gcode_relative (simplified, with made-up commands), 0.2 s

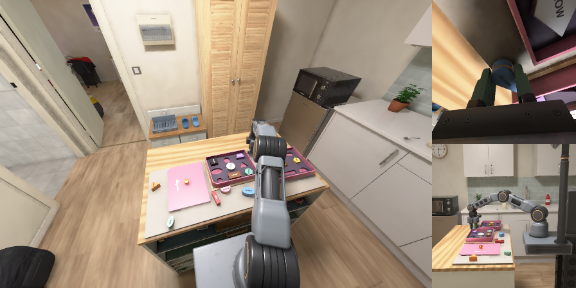R 617 -241 939, 0 0 -100, -95 31 0, 32. Base. Camera 21 146 1581, 73 -18 -66, -24 -97 0

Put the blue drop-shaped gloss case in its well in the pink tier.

G91 G1 X-3.1 Y-0.7 Z10.3 A0.0 B-0.1 C7.3 S22.9
